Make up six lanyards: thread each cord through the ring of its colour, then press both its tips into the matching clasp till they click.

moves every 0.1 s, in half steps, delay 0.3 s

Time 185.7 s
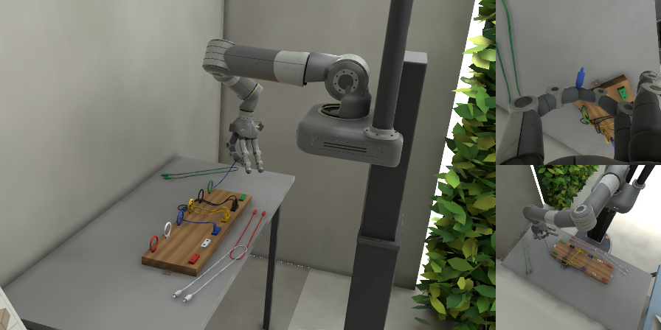C522 R497684723487599489561500421000t500489658i530608671m500508661r470608671e483573645

R388496478482504524500t500525480m500462466
R395502457484504525500
R406502439484504525500
R420502420484504525500
R432502406484504525500e491484475
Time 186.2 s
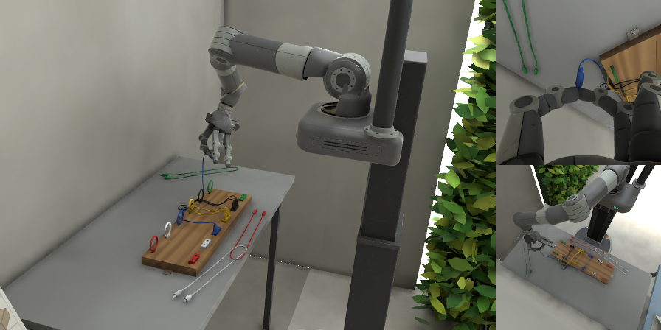C522 R469680721468591475559499419000t500489658i530608671m500508661r470608671e487564654

R442502396487504522500
R452502390490504518500
R457500387491504512500
R464500385494502507500e482476430
R470500382498502501500e481476415
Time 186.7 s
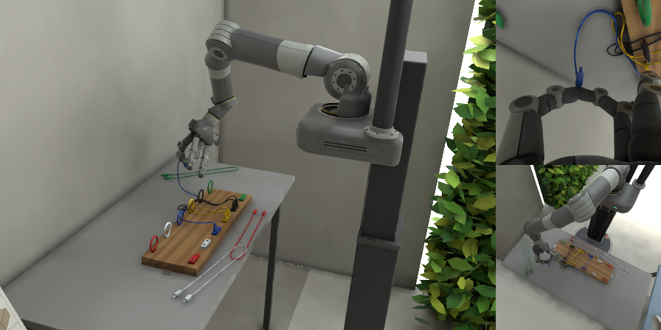C522 R446679695446576464555500417000t500489658i530608671m500507661r470608671e485560649

R477502380500504500500e486474412
R487500382500504500500e492470412
R499500383e497472417
R518500389498502500500e503470427
R541500397498504500500e507470436
